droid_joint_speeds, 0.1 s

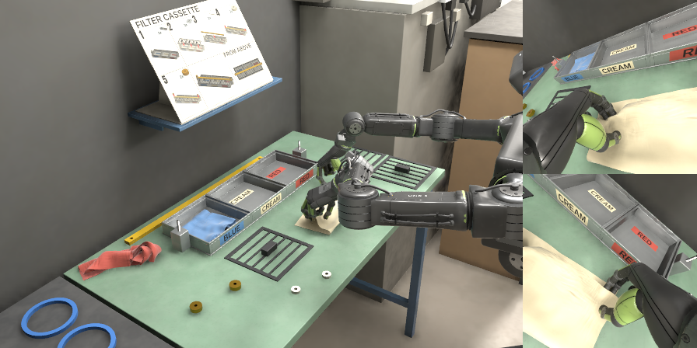R joints 70 29 -65 66 66 -72 28, 618 -162 22, -27 14 -95, 96 14 -26, 27, tips 15 26 124, 23 67 126, 6 68 125, -10 41 66, -21 39 60. L joints 85 18 -99 89 44 -79 109, 575 32 25, 10 -14 -99, -91 -42 -3, 26, tips 15 -26 125, 24 -68 125, 6 -68 125, -10 -40 66, -21 -39 60. Torso joints 365. Base. Camera -11 1257 915, 47 -74 -48, -85 -52 -5

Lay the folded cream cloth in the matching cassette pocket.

[0.13, -0.08, 0.04, -0.18, 0.05, -0.08, -0.11, 0.71, 0.000, 0.000, 0.000, 0.001, 0.011, 0.000, 0.000, 0.010, -0.001, 0.000, 0.000, 0.000, 0.000, 0.000, 0.000, 0.09, 0.03, 0.08, -0.02, 0.10, -0.02, -0.12, 0.72, 0.001, 0.012, 0.000, 0.000, -0.009, 0.000, 0.000, 0.000, 0.000, 0.000, 0.000, 0.000, 0.000, 0.000, 0.000, 0.000, 0.000, 0.000, 0.00]
